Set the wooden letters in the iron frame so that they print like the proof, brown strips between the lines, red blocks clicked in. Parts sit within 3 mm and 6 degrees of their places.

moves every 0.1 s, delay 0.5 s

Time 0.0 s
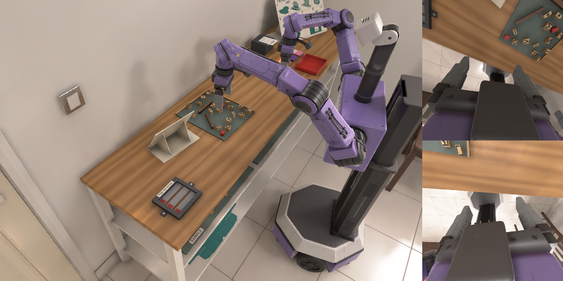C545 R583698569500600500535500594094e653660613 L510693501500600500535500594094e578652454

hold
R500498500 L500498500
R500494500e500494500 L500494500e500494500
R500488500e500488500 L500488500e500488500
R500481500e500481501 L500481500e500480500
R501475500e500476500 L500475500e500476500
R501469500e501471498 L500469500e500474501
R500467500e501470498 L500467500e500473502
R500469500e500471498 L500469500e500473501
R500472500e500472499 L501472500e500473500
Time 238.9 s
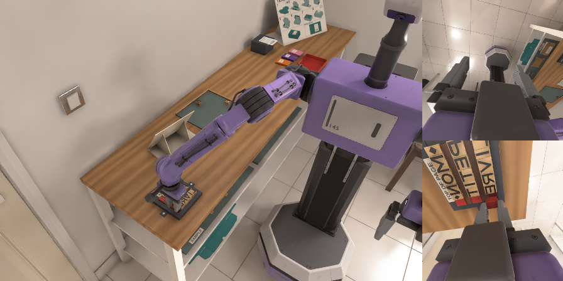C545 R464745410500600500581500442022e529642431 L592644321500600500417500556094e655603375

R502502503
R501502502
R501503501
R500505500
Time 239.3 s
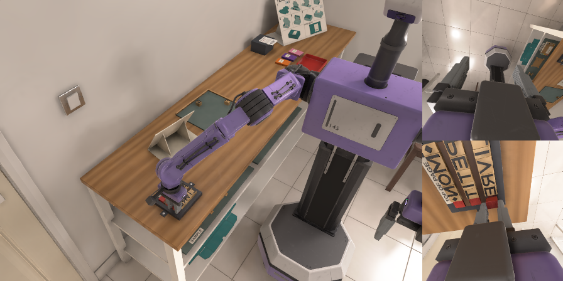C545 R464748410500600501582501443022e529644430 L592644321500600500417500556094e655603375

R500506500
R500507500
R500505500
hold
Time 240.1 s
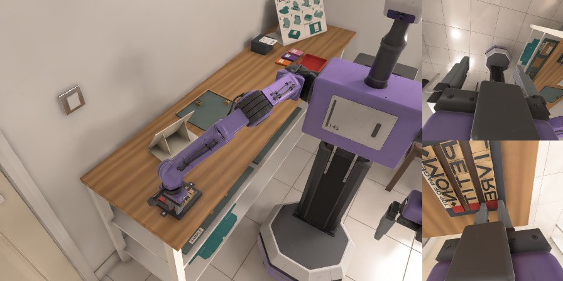C545 R465751411500600500582500442022e529645430 L592644321500600500417500556094e655603375

hold
hold
hold
hold
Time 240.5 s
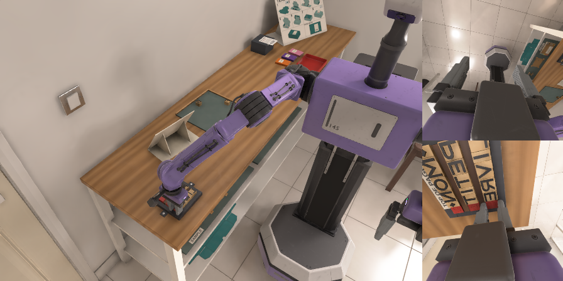C545 R465752411500600500582500442023e529646430 L592644321500600500417500556094e655603375

R500497500
R500493500
R500490500
R500490500
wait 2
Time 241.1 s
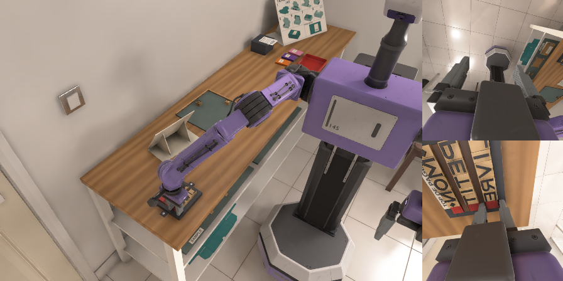C545 R464752411500600500582500442028e529646430 L592644321500600500417500556094e655603375

hold
R500499499500500500479
hold
R500499500
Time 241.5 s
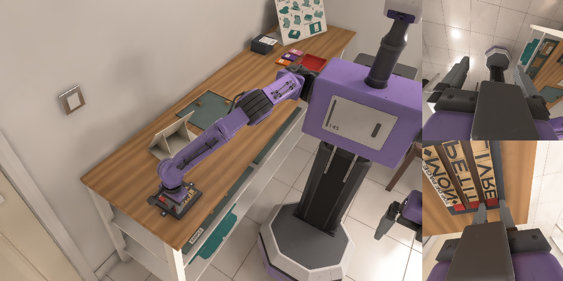C545 R464749411500600500582500442028e529644431 L592644321500600500417500556094e655603375

hold
R500501500
R500504500
R500508500
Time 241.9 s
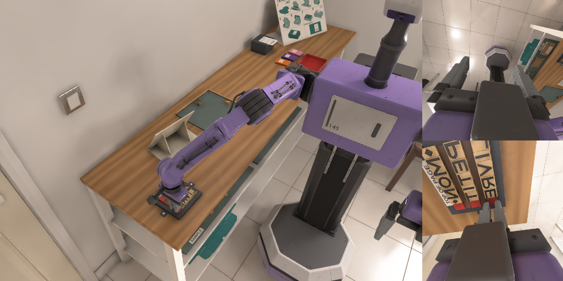C545 R464749411500600500582500442005e529644431 L592644321500600500417500556094e655603375

R500510500
R500511501
R500511501
R500513501
R500516500
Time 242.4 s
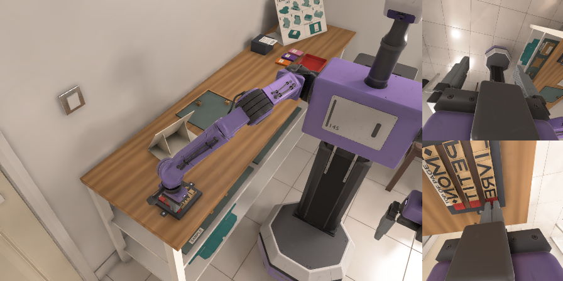C545 R464749411500600500582500442005e529644431 L592644321500600500417500556094e655603375

R500520500
hold
hold
hold
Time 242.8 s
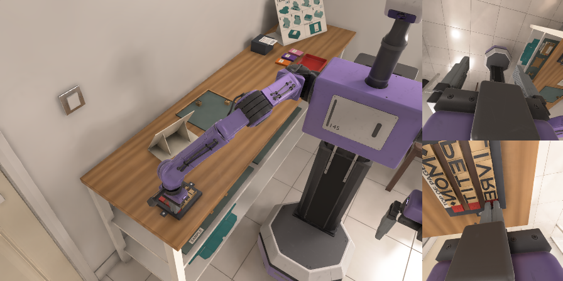C545 R464751411499600500582501442005e528646431 L593643321500600500417500556094e655603375

R500516501
R500509501
R499496502
R499479504
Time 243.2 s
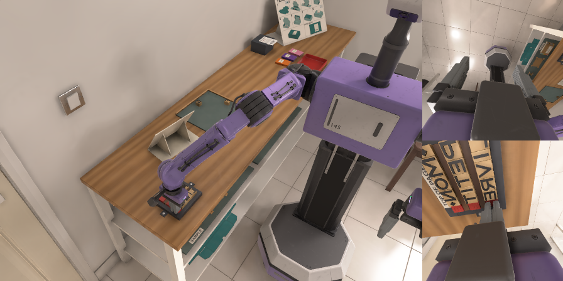C545 R464751411499600500582501443005e528647431 L594643321499600500417500556094e655603375

R498458513e510466503
R499441522499500500540e512455507
R499437532500500500540
R498441536500500500540
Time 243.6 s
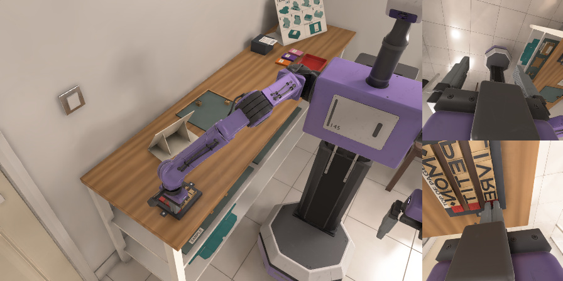C545 R464751411499600500582501443005e528647431 L593643321500600500417500556094e655603375

R497457530500500500540
R498472520500500499540
R499486510501500499518
hold
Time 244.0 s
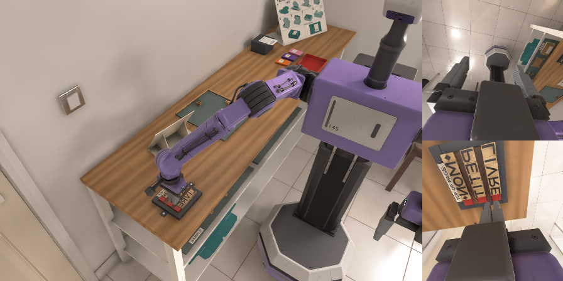C545 R464738415500600500582500442022e530637432 L592644321500600500417500556094e655603375

hold
hold
hold
hold
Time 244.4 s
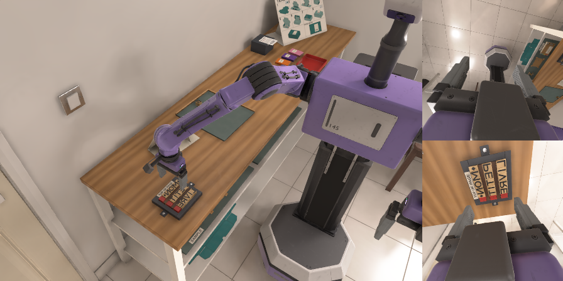C545 R463724424500600499582500442094e533625436 L592643321500600500417500556094e655603375

hold
hold
hold
hold
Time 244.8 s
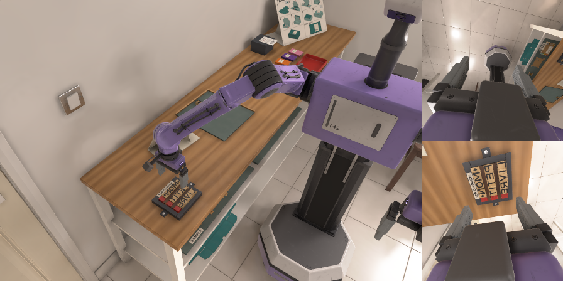C545 R463723425500600500582500442094e533624437 L593643321500600500417500556094e655603375

hold
hold
hold
hold
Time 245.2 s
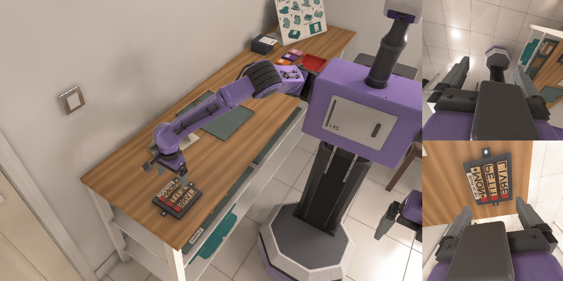C545 R463723425500600500582500442094e533624436 L592643321500600500417500556094e655603375

hold
hold
hold
hold
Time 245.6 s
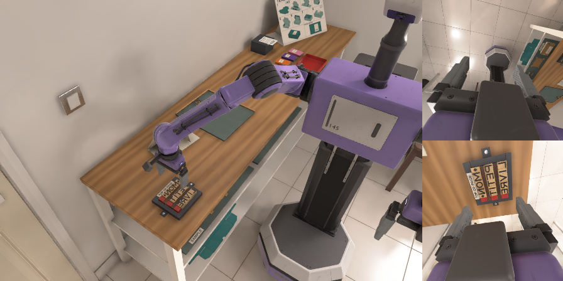C545 R463723425500600500582500442094e533624436 L592643321500600500417500556094e655603375

done
